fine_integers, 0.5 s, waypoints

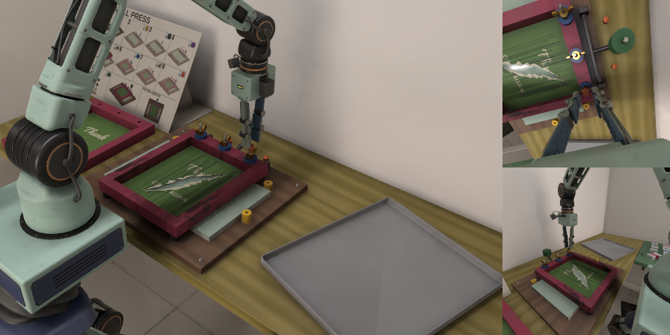R 522 -83 939, 0 0 -100, 100 -2 0, 28. Base. Camera -386 -770 1621, 66 50 -56, 62 -79 3
52231,-8272,93920,22379,22014,56,2815,0,0,0

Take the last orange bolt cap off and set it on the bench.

52218,-8261,92382,22414,21986,44,811,-15,21,0
